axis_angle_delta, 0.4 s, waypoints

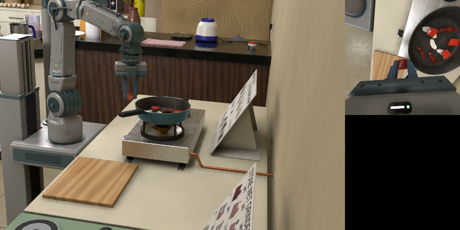R 392 -150 245, 0 -1 -100, 93 37 0, 23. Base. Camera 862 -1668 719, -19 93 -32, 98 22 4

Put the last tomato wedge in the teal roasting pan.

position: 5.2 6.5 -3.6; rotation: 0.97 -0.18 0.18 0.3; gripper: 1.5
base: 0.0 0.0 0.0
